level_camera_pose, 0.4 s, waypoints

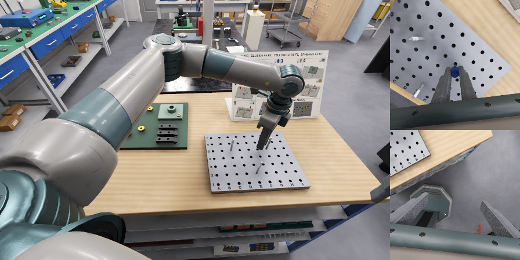R 427 348 125, 0 100 0, 86 0 -51, 128. L 248 507 433, 0 100 0, 63 0 78, 18. Base. Head 31 45. Camera 572, 0 71 71, 100 0 0
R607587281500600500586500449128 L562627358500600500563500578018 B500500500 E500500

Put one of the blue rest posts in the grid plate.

L562627358500600500564500577000 B500500499 E499500
